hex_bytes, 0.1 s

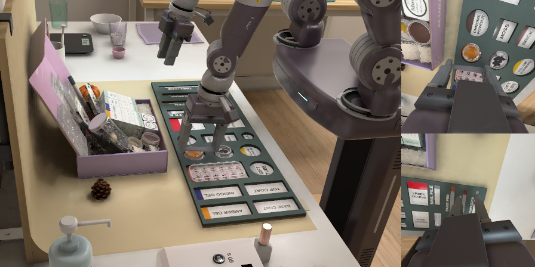R -49 546 1280, -24 97 -2, -54 -12 83, 30. L 51 620 958, -13 99 0, 95 12 29, 73. Base. Camera 674, 5 52 85, 100 -9 0

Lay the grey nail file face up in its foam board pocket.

8347A18067B38E87DBAE68397DA7D2905848892415800800800
